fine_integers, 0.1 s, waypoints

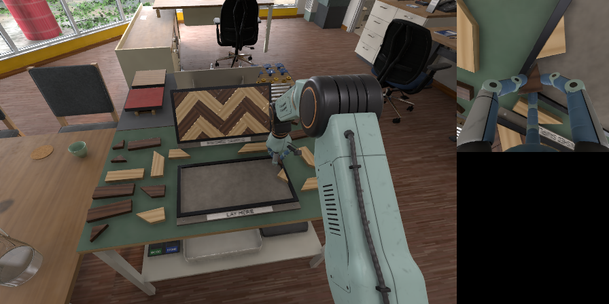R 571 -173 55, 5 -13 -99, 13 98 -12, 26, tips 0 -20 147, 19 12 146, -19 10 146. Base. Camera 48 188 722, 66 -19 -72, -27 -96 0
57149,-17273,5505,1916,30719,-1971,2627,0,-1956,14669,1937,1160,14633,-1859,1030,14633,0,0,0

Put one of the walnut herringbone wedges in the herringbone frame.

57106,-17243,4410,1890,30864,-2064,1211,0,-1559,14548,1547,913,14441,-1428,684,14433,6,-3,0
